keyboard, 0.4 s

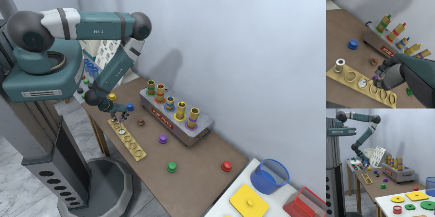R -196 766 647, -6 100 -3, 87 6 49, 16, tips 15 31 124, 24 62 126, 7 62 125. Camera 900, 4 72 69, 100 -6 0

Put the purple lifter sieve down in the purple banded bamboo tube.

> f9 x14 thumb 0 5 0 index 0 -7 0 middle 0 -6 0
